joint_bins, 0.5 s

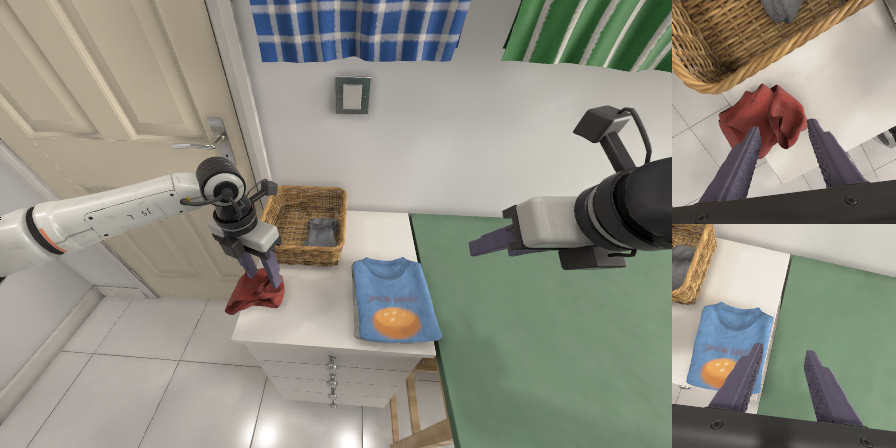R joints 91 72 -73 143 -103 91 70, 401 -255 1042, 50 0 -87, 0 -100 0, 51. L joints 74 39 -83 99 -100 87 33, 464 164 865, -1 -5 -100, -43 -90 5, 57. Torso joints 373. Base. Head 0 45. Camera 151 0 1344, 71 0 -71, 0 -100 0

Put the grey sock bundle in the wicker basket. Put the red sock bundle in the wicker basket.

128 128 128 128 128 128 128 101 141 117 120 133 131 135 83 140 128 128 128 128 128 128
